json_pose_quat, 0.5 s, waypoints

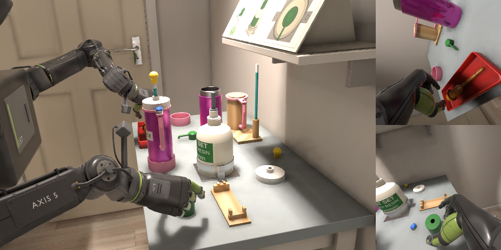R 469 -252 60, 31 67 -67, 91 -42 0, 51, tips 15 1 125, 15 92 126, 6 44 74, -10 40 66, -21 39 60. L 434 279 81, -8 61 -79, -100 -10 3, 17, tips 15 -25 124, 15 -70 125, 6 -43 73, -10 -40 66, -21 -39 59. Base. Camera 382 -857 446, 17 92 -34, 98 -20 -5
{"right": {"position": [0.469, -0.252, 0.060], "rotation": [0.218, -0.772, -0.491, -0.340], "gripper": 0.051, "thumb": [0.015, 0.001, 0.125], "index": [0.015, 0.092, 0.126], "middle": [0.006, 0.044, 0.074], "ring": [-0.010, 0.040, 0.066], "little": [-0.021, 0.039, 0.060]}, "left": {"position": [0.434, 0.279, 0.081], "rotation": [0.207, -0.697, 0.640, 0.249], "gripper": 0.017, "thumb": [0.015, -0.025, 0.124], "index": [0.015, -0.070, 0.125], "middle": [0.006, -0.043, 0.073], "ring": [-0.010, -0.040, 0.066], "little": [-0.021, -0.039, 0.059]}, "base": [0.000, 0.000, 0.000]}

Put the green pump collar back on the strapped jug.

{"right": {"position": [0.471, -0.249, 0.053], "gripper": 0.048, "thumb": [0.015, 0.007, 0.125], "index": [0.015, 0.086, 0.126], "ring": [-0.010, 0.040, 0.065], "little": [-0.021, 0.040, 0.060]}, "left": {"position": [0.440, 0.276, 0.086], "rotation": [0.202, -0.707, 0.637, 0.234], "gripper": 0.023, "thumb": [0.015, -0.020, 0.124], "index": [0.015, -0.074, 0.125], "middle": [0.006, -0.043, 0.074], "little": [-0.020, -0.039, 0.059]}}
